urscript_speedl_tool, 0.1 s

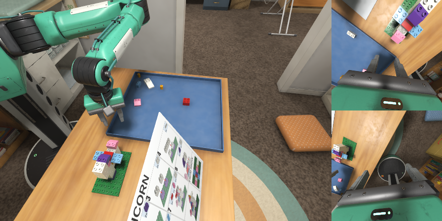R -505 296 138, 0 100 0, -87 0 -49, 110. L -200 476 359, 0 100 0, -95 0 -30, 46. Base. Camera 1398, -2 77 64, 100 3 0

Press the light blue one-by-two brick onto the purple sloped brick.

speedl(in_tool([0.000, 0.000, 0.000, 0.00, 0.00, 0.00]), a=5) # right
rq_move(0) # right
speedl(in_tool([-0.246, -0.151, 0.066, -0.03, 0.00, -0.80]), a=5) # left
rq_move(149) # left
set_base([0.000, 0.000, 0.00])
